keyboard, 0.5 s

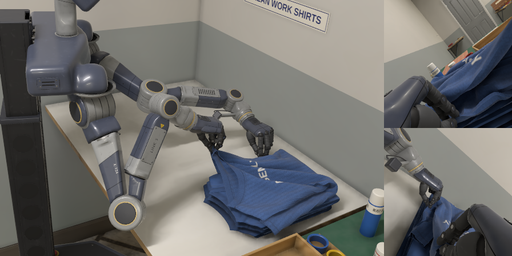R 111 712 1210, 27 96 11, 88 -29 37, 0, tips 13 41 125, 25 50 126, 6 52 125, -10 43 56, -22 42 51. L 294 811 1331, 28 87 -41, -49 50 72, 0, tips 15 -38 123, 24 -47 125, 6 -42 123, -10 -43 56, -22 -41 51. Base. Camera 1692, 3 47 88, 100 -7 0

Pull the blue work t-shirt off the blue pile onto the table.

L> a5 r1 w10 k1
